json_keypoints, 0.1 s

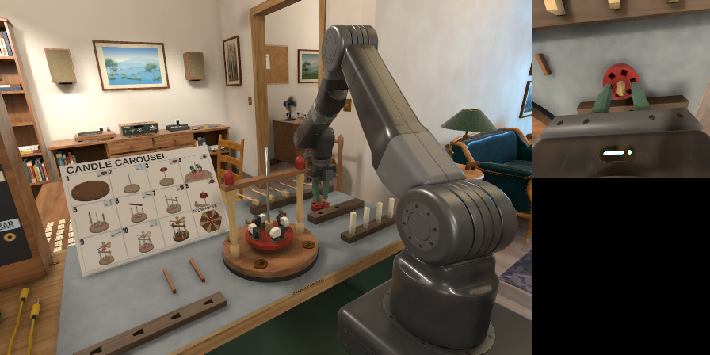R 609 -232 919, 1 0 -100, 1 -100 0, 34. Base. Camera -129 443 1319, 82 -49 -31, -53 -85 -4
{"arm": {"points": [608.1, -232.2, 1038.8, 608.5, -204.8, 918.8, 608.9, -259.3, 918.7]}, "base": [0.0, 0.0, 0.000]}

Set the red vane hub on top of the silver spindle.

{"arm": {"points": [608.0, -231.7, 1031.1, 608.5, -204.4, 911.1, 608.9, -258.9, 911.1]}, "base": [0.1, 0.0, 0.000]}
